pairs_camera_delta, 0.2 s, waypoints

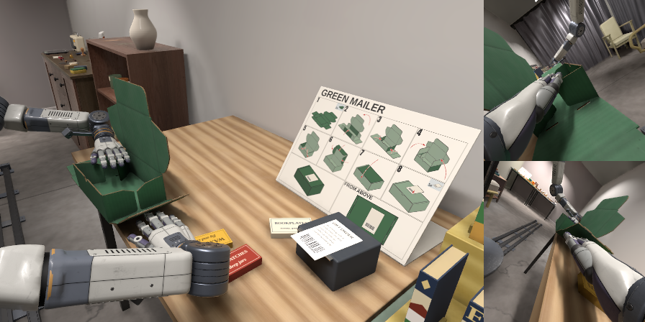R -169 213 696, -26 62 74, -51 -74 44, 29, tips 56 104 75, 26 141 100, 4 153 102, -18 145 97, -39 121 88. L -401 52 994, 19 98 -9, -44 17 88, 28, tips 49 -105 74, 27 -144 97, 4 -153 101, -17 -145 97, -39 -123 85. Base. Camera 1293, 0 -90 -44

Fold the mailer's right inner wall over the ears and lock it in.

R: position x=-2 y=-8 z=+3 rotation rx=+0.0 ry=-0.9 rz=-0.4 grip=+1 thumb thumb_x=+0 thumb_y=+0 thumb_z=-1 index index_x=+0 index_y=+3 index_z=-3 middle middle_x=+0 middle_y=+2 middle_z=-2 ring ring_x=+0 ring_y=+1 ring_z=+0 little little_x=+0 little_y=+2 little_z=-3 | L: position x=+0 y=+7 z=+5 rotation rx=+0.2 ry=-0.2 rz=+0.6 grip=+2 thumb thumb_x=+3 thumb_y=+2 thumb_z=+1 index index_x=+0 index_y=+0 index_z=+0 middle middle_x=+0 middle_y=+0 middle_z=+0 ring ring_x=-1 ring_y=+1 ring_z=+1 little little_x=+0 little_y=+1 little_z=+1 | base forward=+0 left=+0 turn_left=+0.0
